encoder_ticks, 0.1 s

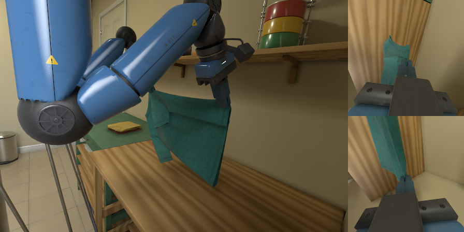R joints 7 -8 145 6 -106 -97, 425 -237 357, 53 3 -85, 85 5 53, 3. L joints -21 -9 147 -13 -107 107, 405 144 357, 53 3 -85, 85 5 53, 4. Torso joints 837. Base. Camera 66 -513 397, 58 79 -21, 82 -57 8
2128,1960,3703,2111,842,939,3,1815,1944,3716,1903,829,3260,4,837,0,0,2048

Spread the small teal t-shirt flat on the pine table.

2126,1965,3699,2110,841,940,2,1817,1948,3715,1904,828,3258,0,837,0,0,2048
